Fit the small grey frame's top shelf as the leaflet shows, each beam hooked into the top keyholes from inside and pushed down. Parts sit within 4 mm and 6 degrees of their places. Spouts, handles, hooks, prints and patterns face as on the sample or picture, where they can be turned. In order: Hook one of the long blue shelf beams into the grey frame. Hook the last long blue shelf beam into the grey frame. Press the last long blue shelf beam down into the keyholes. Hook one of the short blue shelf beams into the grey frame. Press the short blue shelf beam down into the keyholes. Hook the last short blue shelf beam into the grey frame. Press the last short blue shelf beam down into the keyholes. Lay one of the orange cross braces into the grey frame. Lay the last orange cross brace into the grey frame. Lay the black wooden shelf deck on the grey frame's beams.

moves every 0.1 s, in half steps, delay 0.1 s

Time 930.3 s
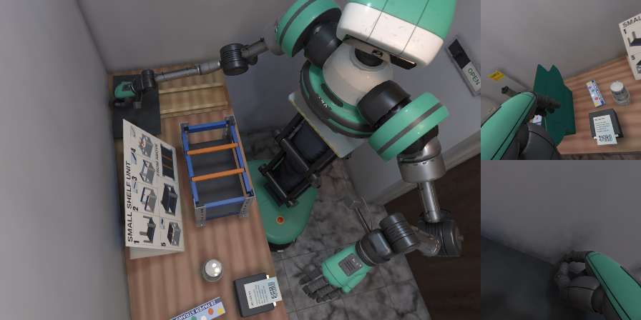C565 R411803441492600501401492514000t533578594i529610622m505540564r491538559l478538555e518730450 L571700269500600500582500558096t515512623i521394624m504394625r487393622l472396602e655706290

R500516500
hold
hold
hold
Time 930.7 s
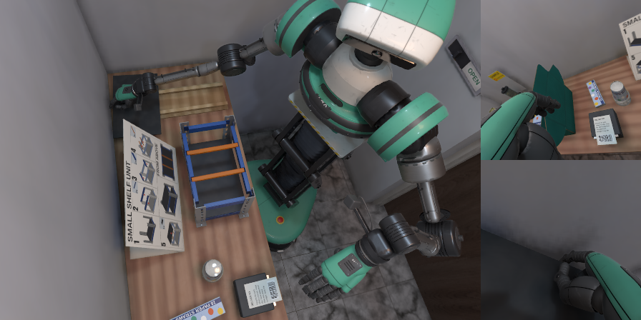C565 R411807441492600500401492514000t533578594i529610621m505540564r491538559l478538555e516728448 L570700269500600500582500558096t515512623i521394624m504394625r487393622l472396602e655706290

R514500503
R528500505
R539500508
R543498509
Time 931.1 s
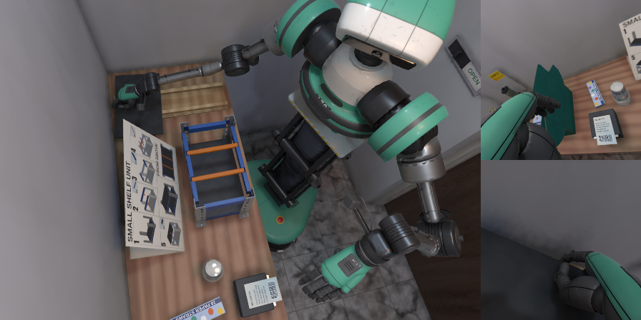C565 R414807442492600500401492514000t533578594i529611621m505540564r491538559l478538555e520731451 L570700269500600500582500558096t515512623i521394624m504394625r487393622l472396602e655706290

R551498511
R557500513
R561500514
R561500512502500500500i500498501
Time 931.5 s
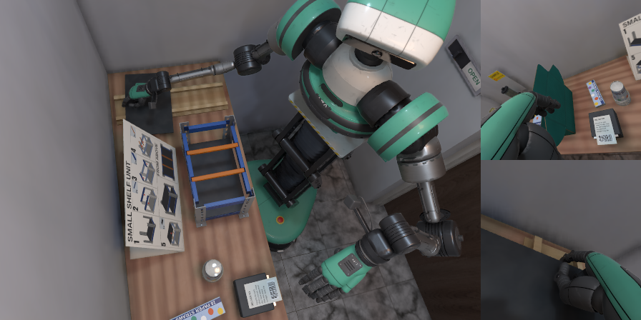C565 R425806444492600500401492514000t533578594i529611621m505540564r491538559l478538555e532737457 L570700269500600500582500558096t515512623i521394624m504394625r487393622l472396602e655706290

R561500512
R563500512
R561500514
R561500514i499498500
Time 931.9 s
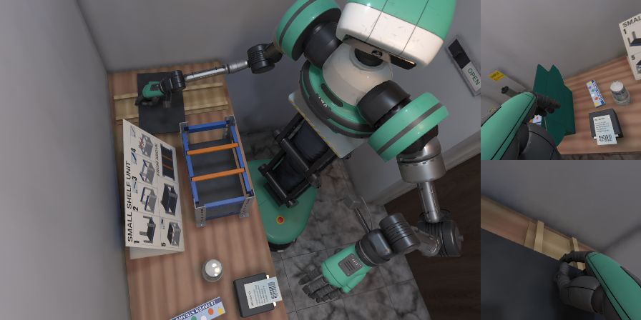C565 R439806446491600501401491514000t533578594i529611621m505540564r491538559l478538555e545741464 L570700269500600500582500558096t515512623i521394624m504394625r487393622l472396602e655706290

R561498514
R561500512i499498500
R561500512
R561500512i499498501e556492523
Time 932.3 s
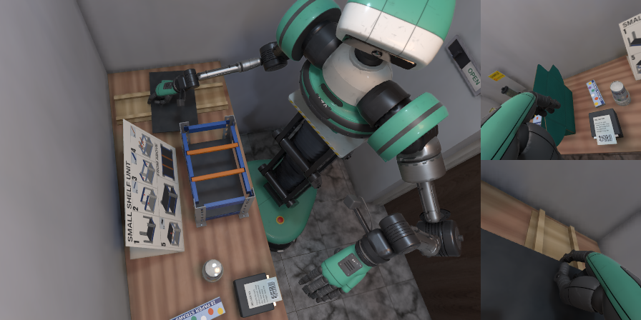C565 R451806449491600501401491514000t533578594i529609621m505540564r491538559l478538555e558742468 L570700269500600500582500558096t515512623i521394624m504394625r487393622l472396602e655706290

R561500512i499497501
R561500512
R561500512i500498501
R561500512i500498501
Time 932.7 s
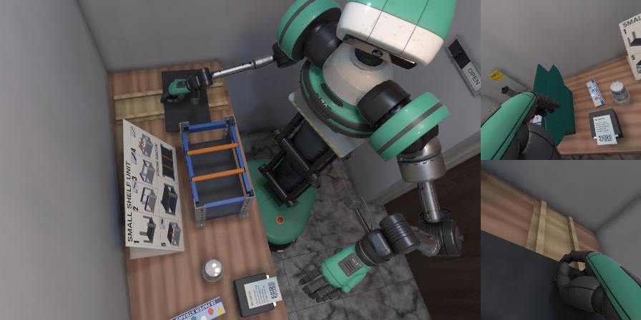C565 R464806452491600501401491514000t533578594i528608621m505540564r491538559l478538555e570740472 L570700269500600500582500558096t515512623i521394624m504394625r487393622l472396602e656706290

R561500514i500499501
R561500514i500500501e550478523
R555500510e539472533
R547500508i500499500e534474527
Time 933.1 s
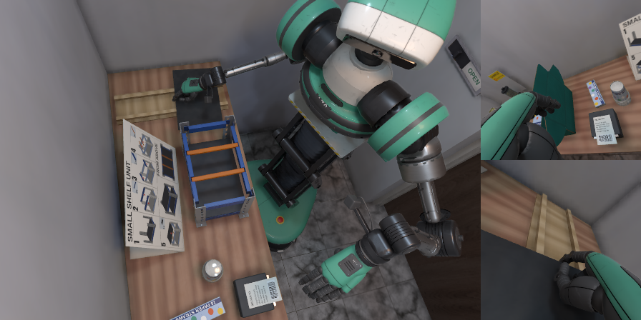C565 R477806454491600501401491514000t533578594i529611622m505540564r491538559l478538555e582737475 L571700269500600500582500558096t515512623i521394624m504394625r487393622l472396602e655706290

R537500508e527480517
R527498507e519484515
R510488501e507488514
R499476498
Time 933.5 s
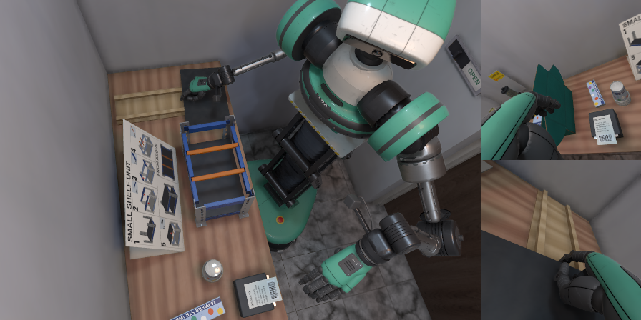C565 R484805456492600501401492514000t533578594i529610621m505540564r491538559l478538555e588732480 L571700269500600500582500558096t515512623i521394624m504394625r487393622l472396602e655706290

R494464499
R498456501
R498458500i500501500
R500466500
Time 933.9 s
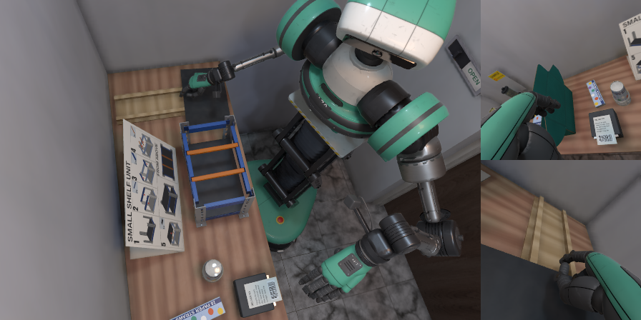C565 R484798456492600500401492514000t533578594i529609622m505540564r491538559l478538555e588730483 L570700269500600500582500558096t515512623i521394624m504394625r487393622l472396602e656706290

R500482500
R500494500
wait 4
Rt500493508i499499500m500499504r500500501
Rt497473523i496498502m500500523r500495511l501497505
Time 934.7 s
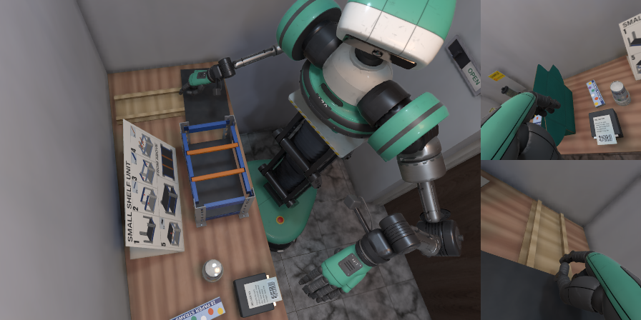C565 R484794455492600500401492514000t533578594i529610621m505540564r491538559l478538555e589729484 L571700269500600500582500558096t515512623i521394624m504394625r487393622l472396602e655706290

Rt490439531i494497502m499526552r498509545l501497527
Rt486429521i494496502m499559554r497541561l497520549
Rt486440506m499557534r496569546l493560543
Rt491464497m500536509r498555518l493566519
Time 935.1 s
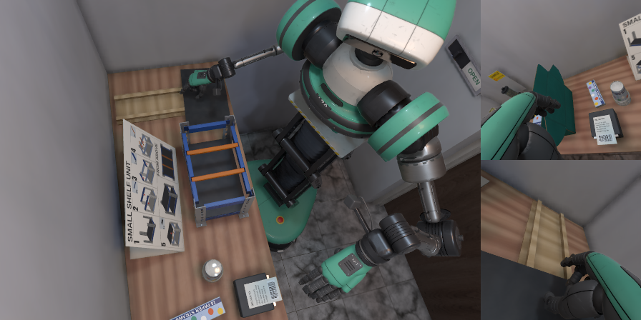C565 R484794455492600500401492514046t525524627i523607624m504564617r489545605l479536585e589729484 L571700269500600500582500558096t515512623i521394624m504394625r487393622l472396602e656706290

Rm500518499r501527500l498541499
Rt498493498m500510499r501513498l499516494
Rl500507496
hold
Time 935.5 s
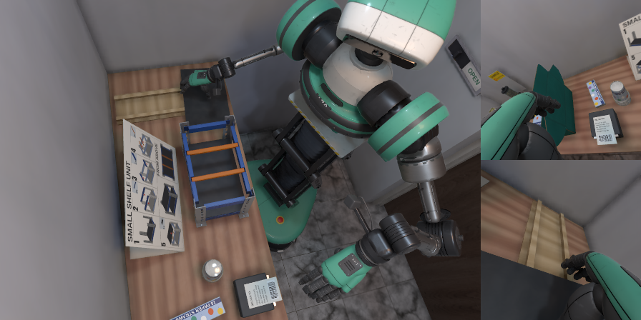C565 R484794455492600500401492514096t516489623i521606624m504605625r488602623l472600605e589729484 L571700269500600500582500558096t515512623i521394624m504394625r487393622l472396602e656706290

hold
R506498500497508497500t500503501i500492501m500496500r500497500l500497502
R515496500495516497500t500505501i500491501m500495500r500495500l500496502
R522496502491524494500t500504501m500495500e513502489
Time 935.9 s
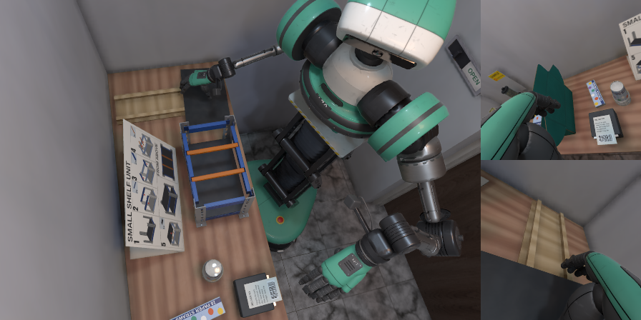C565 R484794455493600500402493516096t515488623i521603625m504605625r488606622l472601604e589730483 L571700269500600500582500558096t515512623i521394624m504394625r487393622l472396602e656706290

R527496501490530491500t500505500m500495500r500496500e508496500
R529494499488532491500t500505501i500498501m500499500r500496500e505494505
R529494501488534491500t500512502i499495501m500497500e507496504
R531494502488534489500t500501500i500501500e505494505
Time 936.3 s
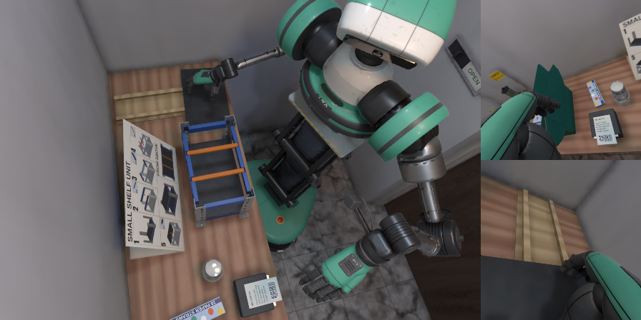C565 R490793455497600494407500536088t515495624i521597625m504599625r488600622l472598605e592729482 L571700269500600500582500558096t515512623i521394624m504394625r487393622l472396602e656706290

R531496502488534489500e502492507
R529494499488532491500e502492509
R529496499488532491500i500501500e504494507
R531496502488532491500e509498498
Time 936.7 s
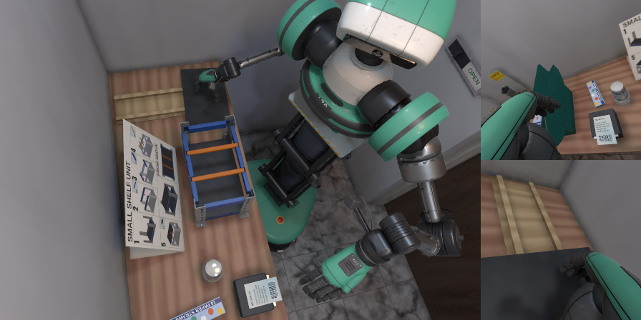C565 R496792455502599485419510558086t515496624i521597625m504597625r488598622l472598605e593728483 L571700269500600500581500558096t515512623i521394624m504394625r487393622l472396602e656706290

R531494502486534488500e509498496
R531494500486534488500e505494503
R529496499488532491500e501490511
R529496501488532491500e501490513
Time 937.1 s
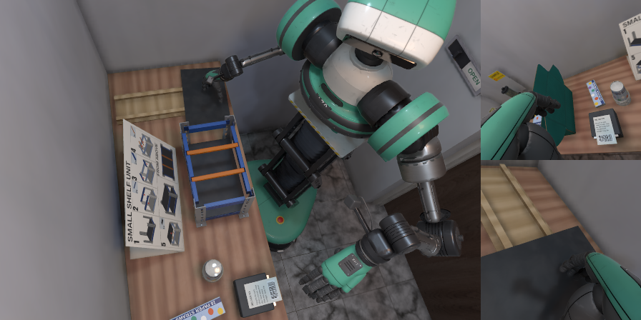C565 R503791455504597475437522574086t515496624i521598625m504597625r488598622l472598605e594727483 L571700269500600500581500558096t515512623i521394624m504394625r487393622l472396602e655706290

R531496502488532489500e501490513
R529496501490530491500e503488511
R524494502489526493500e507490504
R518496501491520494500e506496501
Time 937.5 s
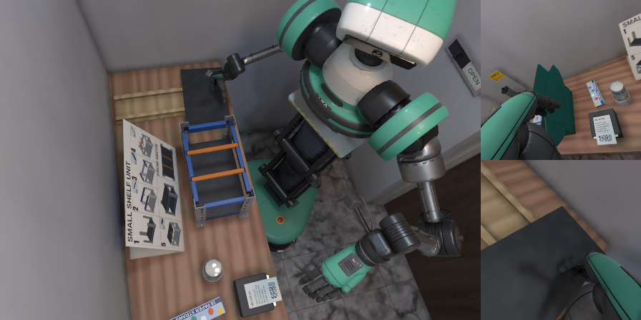C565 R509790455504594466457532585086t515496624i521598625m504597625r488598622l472598605e595725486 L571700269500600500582500558096t515512623i521394624m504394625r487393622l472396602e655706290

R515498500495514495500e501498502
R506500500497508497500e499498504
hold
hold
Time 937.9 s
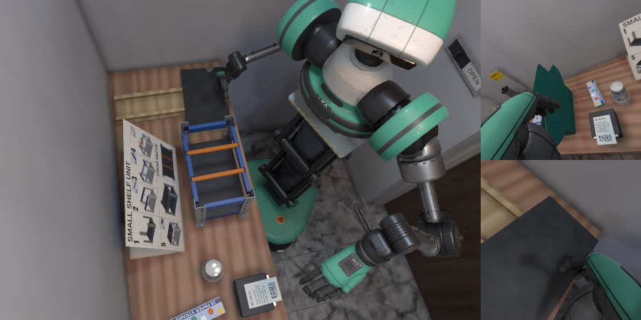C565 R512789455503592462469537587086t515496624i521598625m504597625r488598622l472598605e596724486 L571700269500600500582500558096t515512623i521394624m504394625r487393622l472396602e655706290

hold
hold
R500498498
R499498498 B500500499
R497500497 B500500497
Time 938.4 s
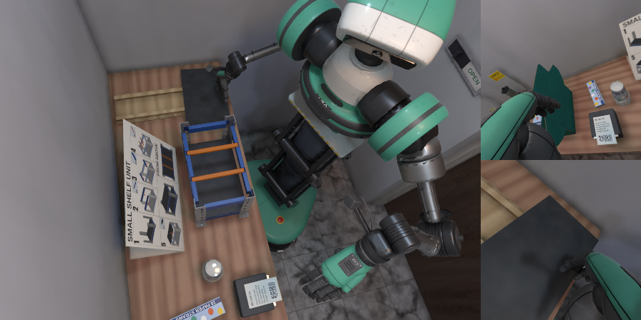C565 R512789455503592461469537587086t515496624i521598625m504597625r488598622l472598605e596724486 L571700269500600500582500558096t515512623i521394624m504394625r487393622l472396602e655706290

R497500495500498500500 B500500496
R498500493 B500500496
R496500493500498500500 B500499496
R496500493500498500500 B499499495
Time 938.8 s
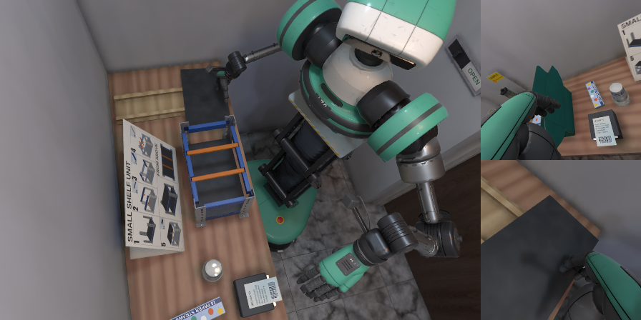C565 R512789454503592461469537587086t515496624i521598625m504597625r488598622l472598605e596724486 L569700270500600500582500557096t515512623i521394624m504394625r487393622l472396602e654706290

R494500492 B499500494
R494500492500496500500 B500500493
R494498490 B500500493
R493498488500496500500 B499500492
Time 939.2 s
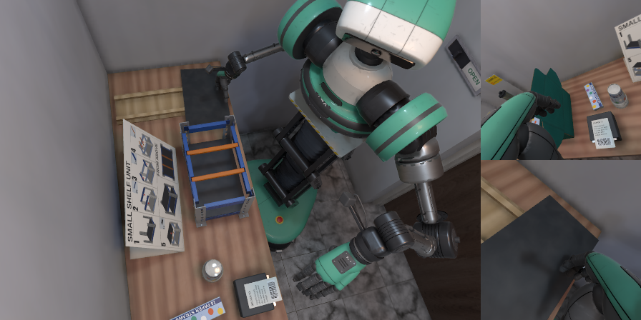C565 R512789455503592461469537587086t515496624i521598625m504597625r488598622l472598605e596725486 L567700271500600500583500556096t515512623i521394624m504394625r487393622l472396602e653706289

R491500487 B499500491
R493500488500496500500 B499499490
R491500487500496500500 B499499490
R489500485500496500500 B499499489
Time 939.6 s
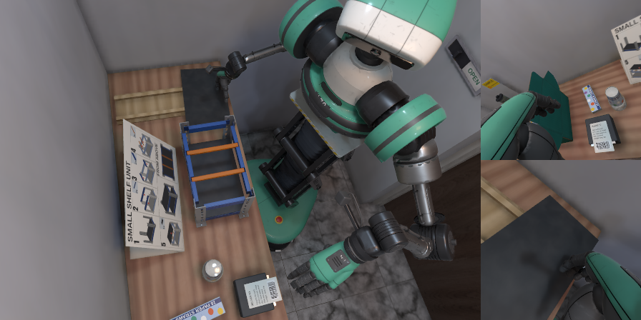C565 R512789455503592462469537587086t515496624i521598625m504597625r488598622l472598605e596727487 L564700272500600500585500553096t515512623i521394624m504394625r487393622l472396602e650706288

R489500485500496500500 B500500489
R488500482500494500500 B499500488
R487498480500494500500 B499500487
R489498479500494500500 B499499486
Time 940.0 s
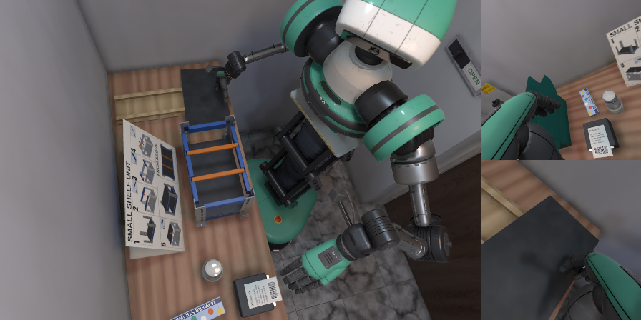C565 R512789455503592462468537587086t515496624i521598625m504597625r488598622l472598605e596729487 L559700273500600500586500550096t515512623i521394624m504394625r487393622l472396602e646706287

R488500481500494500500 B499499486
R487500480500494500500 B499499485
R487500480500494500500e477506502 B499500484
R487500478500494500500 B499500484
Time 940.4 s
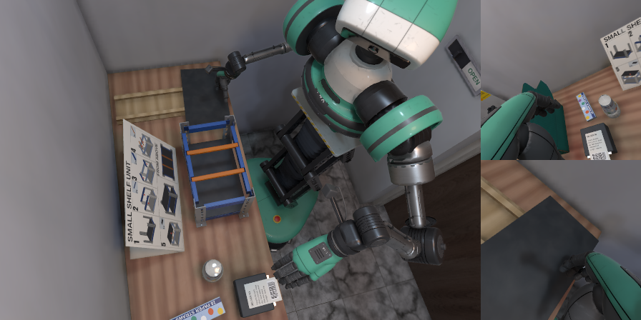C565 R512789455503592462468537587086t515496624i521597625m504597625r488598622l472598605e596731487 L554700276500600500589500547096t515512623i521394624m504394625r487393622l472396602e642706285

R486498476500494500500 B499499484
R486498474500494500500 B499499483
R484500475500492500500 B498499482
R484500475500492500500 B498499481
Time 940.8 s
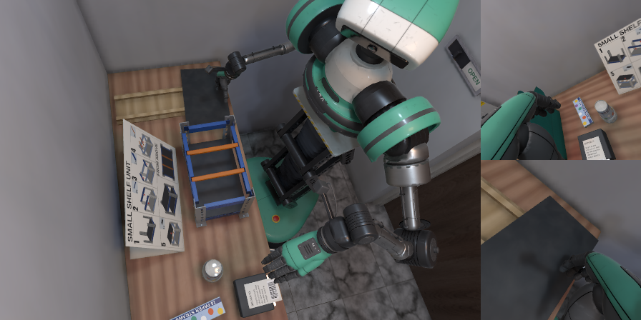C565 R512789454503592462469537587086t515496624i521598625m504597625r488598622l472598605e596733487 L549700279500600500591500542096t515512623i521394624m504394625r487393622l472396602e637706284

R484500475500492500500 B499499481
R484500473500492500500 B499500481
R481500470500492500500 B498500480
R481498470500492500500 B498499479
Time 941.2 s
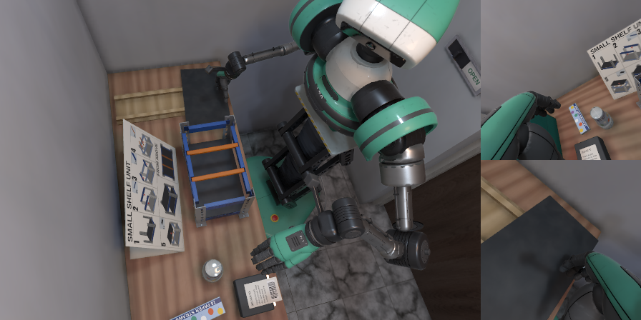C565 R512790454503592462468537587086t515496624i521598625m504597625r488598622l472598605e596735487 L542700283500600500593500537096t515512623i521394624m504394625r487393622l472396602e631706283

R483498471500492500500 B499499479
R483500471498492500500 B499499479
R481500470498492500500e472508497 B498499478
R479500470500492500500e471506499 B498499478
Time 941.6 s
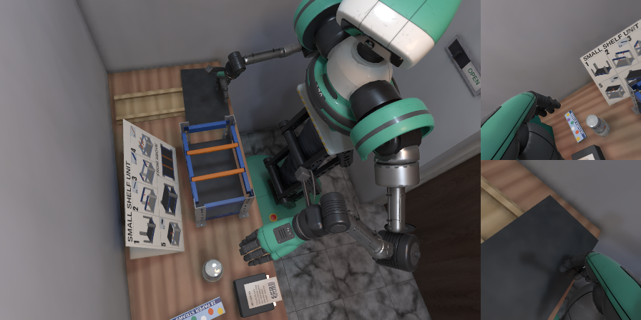C565 R512790454503592462469537587086t515496624i521598625m504597625r488598622l472598605e597738486 L535700287500600500595500531096t515512623i521394624m504394625r487393622l472396602e624706282

R481500468500490500500 B498499478
R482498466500490500500 B498499477
R479498468500490500500 B498499476
R479500468500492500500 B499499476
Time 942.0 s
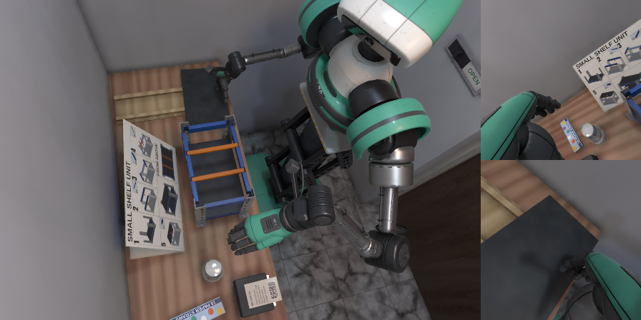C565 R512789454503592462469537587086t515496624i521597625m504597625r488598622l472598605e597739486 L529700292500600500597500525096t515512623i521394624m504394625r487393622l472396602e617706281

R480500466500492500500 B499499476
R478500465500490500500 B498499476
R478500465500490500500 B498499476
R480498466500490502500 B498499476
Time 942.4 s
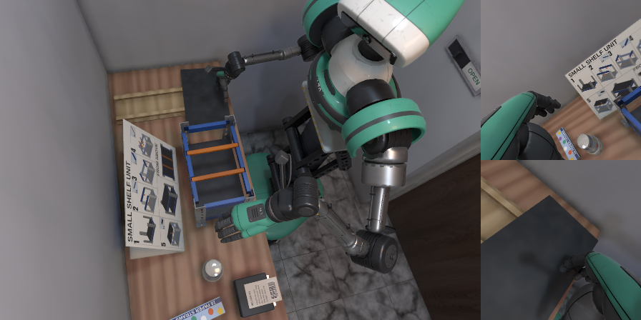C565 R512790455503593462469537588086t515496624i521598625m504597625r488598622l472598605e597741484 L521700299500600500598500518096t515512623i521394624m504394625r487393622l472396602e608706281

R480498466500490502500 B498499475
R478500463500490500500 B498499474
R478500463500490500500 B498499474
R478500465498490500500e471504493 B498499475
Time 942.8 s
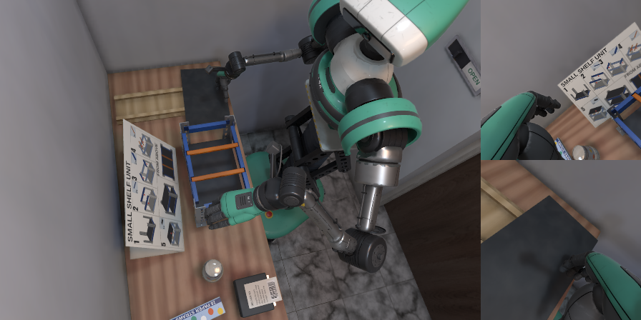C565 R512789454503593462469537588086t515496624i521597625m504597625r488598622l472598605e598743482 L515700306500600500599500510096t515512623i521394624m504394625r487393622l472396602e600706282

R478498463498490500500 B498499475
R478498463500490500500 B498499474
R478498463500490500500 B498499474
R478500463500490500500 B498499474
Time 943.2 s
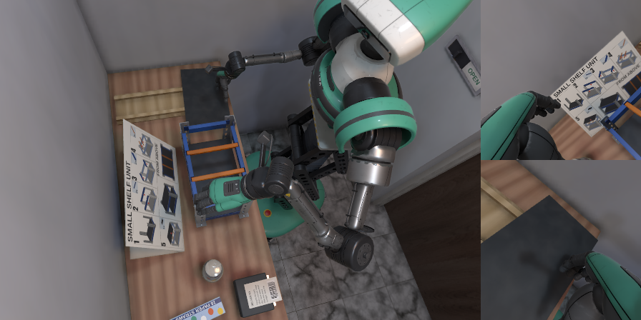C565 R512789454503592462469537588086t515496624i521597625m504597625r488598622l472598605e598744481 L509700313500600500600500503096t515512623i521394624m504394625r487393622l472396602e592706283

R476500463500490500500 B498499474
R476500463500488500500 B498499473
R478500463500488502500 B498499474
R478498465500490502500 B498499474
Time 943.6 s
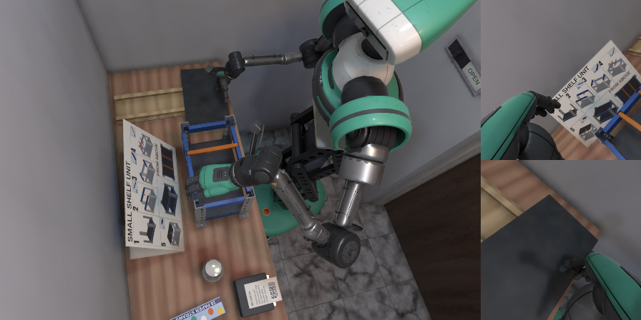C565 R512789454503592462469537587086t515496624i521597625m504597625r488598622l472598605e599745478 L503700321500600500600500495096t515512623i521394624m504394625r487393622l472396602e583706285

R478500463500490500500 B498499474
R478498463500490500500 B498499474
R478500463500490500500 B498499474
R478500463500490500500e471498491 B498499474
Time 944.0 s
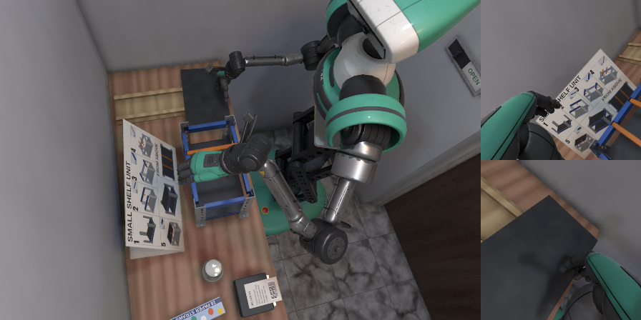C565 R512789455503593462469537588086t515496624i521597625m504597625r488598622l472598605e600745476 L498700330500600500599500487096t515512623i521394624m504394625r487393622l472396602e575706287

R476498463500490500500 B498499474
R478498465500490500500 B498499474
R478500465498490500500 B498499474
R478500463498490500500 B498499475
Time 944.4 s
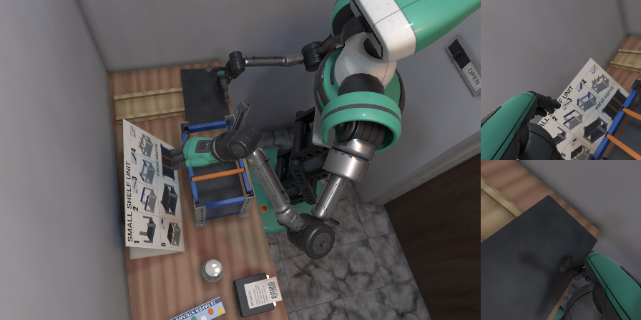C565 R512789455503593462469537588086t515496624i521597625m504597625r488598622l472598605e600745474 L493700339500600500598500479096t515512623i521394624m504394625r487393622l472396602e567706290

R478500463500490502500 B499499475
R478498463500490502500 B499499475
R479500468500490500500 B498499475
R478498465500490500500 B498499476
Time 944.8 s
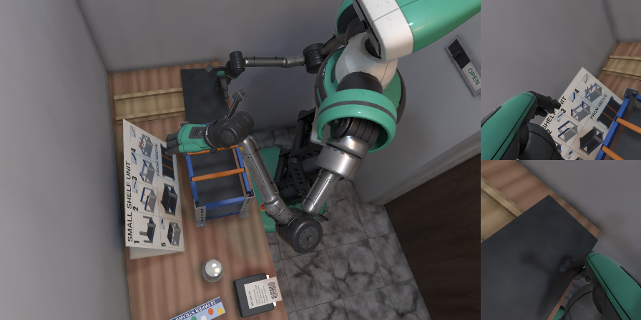C565 R512789454503592462469537587086t515496624i521597625m504597625r488598622l472598605e601744472 L489700348500600500596500472096t515512623i521394624m504394625r487393622l472396602e559706294

R482500466500490500500 B498499476
R482498466500490500500 B498499476
R480500466500490500500 B498499476
R479500468500492500500 B498499477
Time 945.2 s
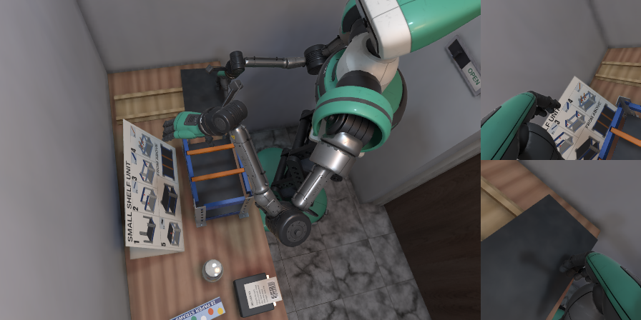C565 R512789454503592462469537587086t515496624i521597625m504597625r488598622l472598605e602743469 L486700357500600500594500465096t515512623i521394624m504394625r487393622l472396602e553706298

R479500468500492500500 B498499477
R481498470500492500500 B498499477
R481498470500490502500 B499499478
R483500471500490502500 B499499479
